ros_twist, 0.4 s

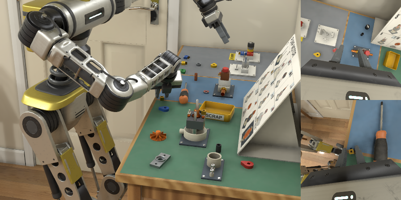R 279 175 24, -33 47 -82, 82 58 0, 25. L 428 443 187, 53 13 -84, 24 -97 0, 44. Base. Camera 944 -1324 753, -39 82 -42, 90 43 1

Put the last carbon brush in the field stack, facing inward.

right_twist: {linear: {x: 0.000, y: 0.000, z: -0.010}, angular: {x: 0.00, y: 0.00, z: 0.00}}
right_gripper: {position: 0.025}
left_twist: {linear: {x: 0.000, y: 0.000, z: 0.000}, angular: {x: 0.00, y: 0.00, z: 0.00}}
left_gripper: {position: 0.044}
cmd_vel: {linear: {x: 0.000, y: 0.000}, angular: {z: 0.000}}
